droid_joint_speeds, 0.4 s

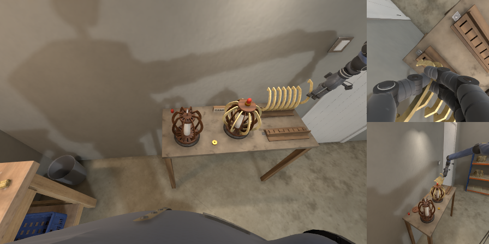R joints 96 51 -122 53 -56 27 -44, 939 -690 212, 20 16 -97, -81 59 -7, 0, tips 0 -7 174, 15 2 174, -15 9 177. Torso joints 864. Base. Head 8 53. Camera 132 0 871, 60 9 -80, 14 -99 -1

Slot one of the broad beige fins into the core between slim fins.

[0.07, 0.22, 0.06, 0.35, -0.03, -0.19, 0.10, 1.00, 0.000, -0.027, 0.018, 0.000, 0.019, 0.013, 0.000, 0.022, 0.012, 0.000, 0.000, 0.000, 0.000, 0.00, 0.00]
